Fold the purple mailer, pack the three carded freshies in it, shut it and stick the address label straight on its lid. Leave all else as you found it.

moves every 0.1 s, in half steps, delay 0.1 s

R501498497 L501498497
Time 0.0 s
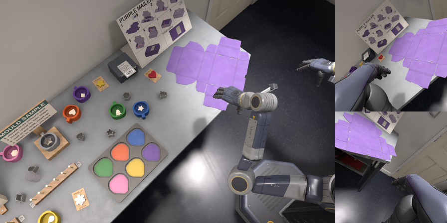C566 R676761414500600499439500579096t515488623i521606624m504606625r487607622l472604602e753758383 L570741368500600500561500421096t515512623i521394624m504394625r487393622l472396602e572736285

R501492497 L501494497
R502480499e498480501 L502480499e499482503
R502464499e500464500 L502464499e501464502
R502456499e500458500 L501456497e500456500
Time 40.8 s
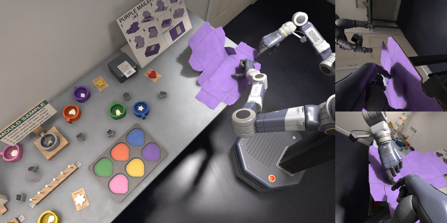C566 R636782463487598487409482462051t515502624i515592626m506544574r490540566l478539560e717770440 L600792445441570541443500418050t516497624i515408625m506457575r490459566l479461560e579728339

Li499500500e514532481
Lt516495500e527558465
Lt513495500e534566461
Lt511495500e536564464
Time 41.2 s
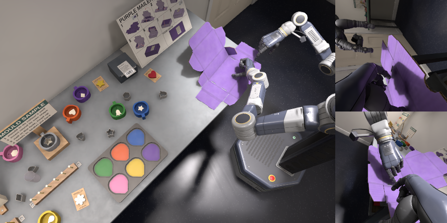C566 R636782463487598487409482462051t515502624i515592626m506544574r490540566l478539560e717770440 L599791445440569541443499418049t521497625i514408625m506457575r490459566l479461560e582735335

Lt510495500e541564468
Lt509496500e545562470
Lt509496500i501500500e534544480
Lt508496500
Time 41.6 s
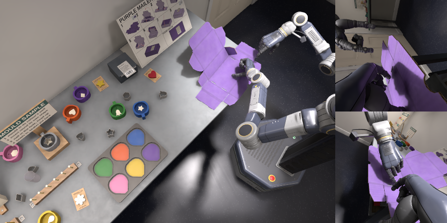C566 R636782463487598487409482462051t515502624i515592626m506544574r490540566l478539560e717770440 L600791445441569541443499418050t520497625i515408625m506457575r490459566l479461560e589745331

Lt507497500
Lt506497500
Lt505497500
Lt505497500
Re492502496 Lt504497501
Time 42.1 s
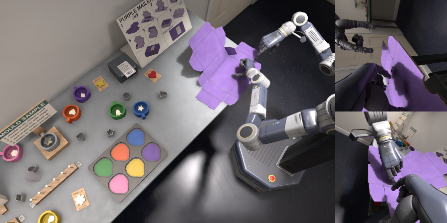C566 R636782463487598487409482462051t515502624i515592626m506544574r490540566l478539560e717770440 L600792445441569541443500418050t519497625i515408625m506457575r490459566l479461560e590746330

Re486504490
Re485504488 Lt503498501
L499506498t503498500
hold
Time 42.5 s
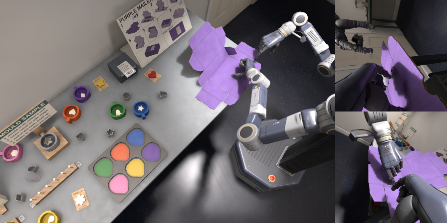C566 R636782463487598487409482462051t515502624i515592626m506544574r490540566l478539560e715771437 L600792445441569541443500418050t517497625i515408625m506457575r490459566l479461560e590746330

Lt503499500
Lt503499500
hold
Lt503499500
Lt503500500
Lt503500499
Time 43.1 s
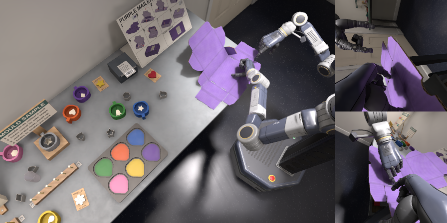C566 R636782463487598487409483462051t515502624i515592626m506544574r490540566l478539560e715771438 L600792445441570541443500418050t516497625i515408625m506457575r490459566l479461560e590746330

R501500497501498502500 Lt503500499
R503500493506494506500 L501500497499500496500t503500500
R504500488511490509500 L499496498497502492500
R507502481517486515500 L499492498497502488500
R507504478522482519500 L496490501494502484500t502500500
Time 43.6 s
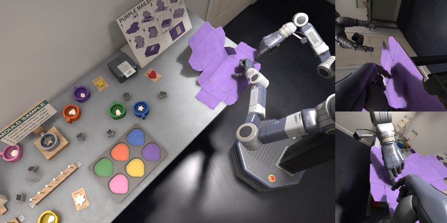C566 R636782461480598493414479454051t515502624i515592626m506544574r490540566l478539560e715772432 L599792445445573540442502418050t517498624i515408625m506457575r490459566l479461560e587742331

R506506477525480519500 L492490503492502484500t501501500
R506506477524480518500 L487490506489502483500t499501500
R509506477522480519500 L486494507489500483500t497501500
R510506479522480519500 L484496508487500484500t497500500
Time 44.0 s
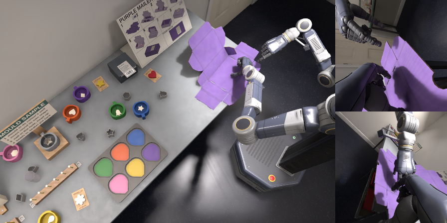C566 R637783457468594506424477439051t515502624i515592626m506544574r490540566l478539560e712773418 L597790446454581536442503419051t518498624i515408625m506457575r490459566l479461560e579729336

R507506478525480519500 L484498508487500484500
R507506478525480519500 L482496509487500484500
R509506477522478519500 L481498508486500483500
R508506480522478519500 L481496511486500483500
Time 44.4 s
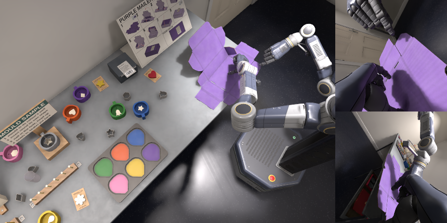C566 R638784453452586516437479425051t515502624i515592626m506544574r490540566l478539560e708772404 L593790447464589527442502419051t515498624i515408625m506457575r490459566l479461560e575713345

R507510481522480519500 L482496509487500484500
R503520479522480519500 L485498510487500484500
R497534478520480520500 L486500507486500483500
R493546478517482522500 L486502507487500484500
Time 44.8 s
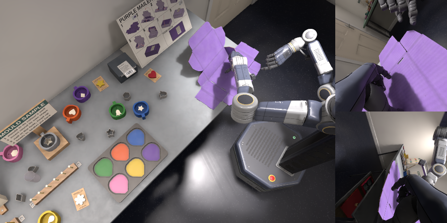C566 R638787449437575521453484413051t515502624i515592626m506544574r490540566l478539560e705769395 L589790450475595518442500418051t515498624i515408625m506457575r490459566l479461560e576714349

R489558481512484521500 L487504509488500486500
R484558484508486516500 L492510506491500487500
R476546497505490511500 L497514502493500490500
R474528508503496508500e501510523 L500514500496500493500
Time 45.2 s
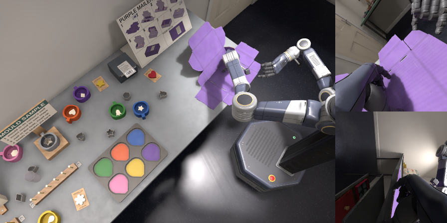C566 R634799445425563519465486407051t515502624i515592626m506544574r490540566l478539560e706768393 L587792451486599510442500419051t515499624i515408625m506457575r490459566l479461560e578719353

R474512512502498503500e502510525 L499516498
R479498512 L499518498
R490488507 L499518498497500499500i500499500
R497478502499502498500m500500501 Lt501498500
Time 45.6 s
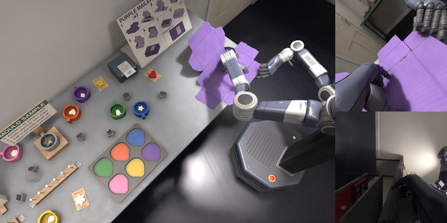C566 R629801448423561518467486407051t515502624i515592626m506544573r490540566l478539560e706770397 L587792451488599509442500418052t514499624i514409625m506457575r490459566l479461560e578719354

R497468502496504498500 L501518494
R497462502494510494500
R495454503492522491500 Lt502497501i502499500
R489450505489528488500
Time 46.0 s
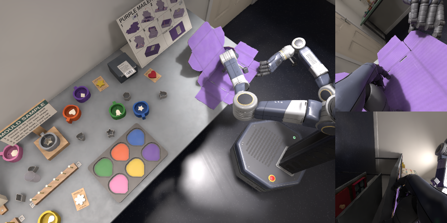C566 R629794448426564521461485409051t515502624i517592626m506544574r490540566l478539560e706769396 L587792451489599508442500418052t514499624i514409625m506457575r490459566l479461560e578719354

R480452513486528486500
R468460524481524482500i497501499
R461472531478516478500 Li503500501
R459484532478508478500i496502499 Lt504497501
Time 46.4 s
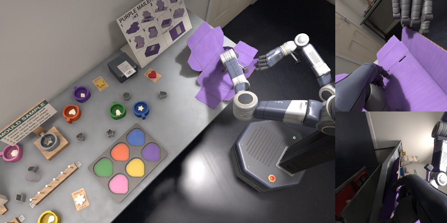C566 R624786451440576524444482419050t515502624i517590626m506544574r490540566l478539560e710773409 L586792451488599508442500418052t512498624i514407625m506457575r490459566l479461560e578719354

R458496535476500478500 Lt505498501
R457506536477498479500i496502499 Lt506497501
R463510532482498483500 L506518494499502498500
R474510522488500489500 Lt507497500i503501500
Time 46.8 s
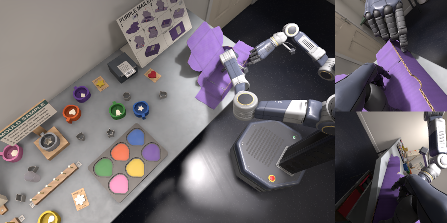C566 R616786458454588510442478422051t515502624i515592625m506544574r490540566l478539560e714769442 L586792452488599509442500418052t512499625i514407625m506457575r490459566l479461560e578720354

R484508513494502494500i498501500
R495506503500502500500 Lt509496500i504502501
R507500496506502506500 Li504503501
R517496486509504511500t498501500 Lt509496501
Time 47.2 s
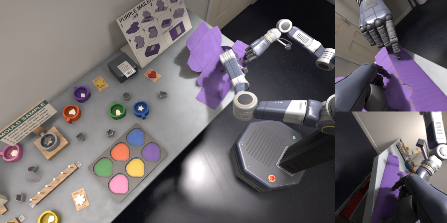C566 R615786459457590508441478423052t516501624i513592625m506544574r490540566l478539560e714769444 L586792452488599509442501419052t513499624i515406625m506457575r490459566l479461560e578720354

R528492477514504517500i500501500 Lt509496501i502504501
R534492472518504519500
R533496473519504518500t501500500 Lt509495501
R529500476517504515500t501500500i501500500
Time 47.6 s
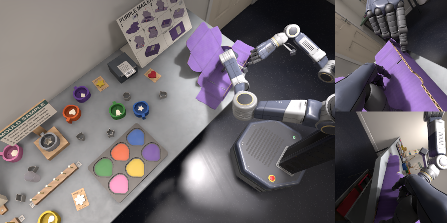C566 R620784455446582518441479422051t514502624i514592625m506544574r490540566l478539560e713773418 L586792452489599509442501419052t514499624i516407626m506457575r490459566l479461560e578720354

R528506477514500514500 Lt509495501
R526512481513498513500i501500501 Li501505500
R520512487512496511500
R515510490509496506500i500499500 Lt509495500
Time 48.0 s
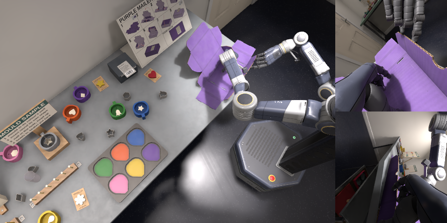C566 R625786451437573527443481420051t515502624i515593626m506544574r490540566l478539560e706770396 L586792452489599509442500419052t514499624i516407625m506457575r490459566l479461560e578719354

R508506494504498502500
Lt510494501i501505501
Lt509494501i500506501
hold
R501500502499500498500 Lt509493501
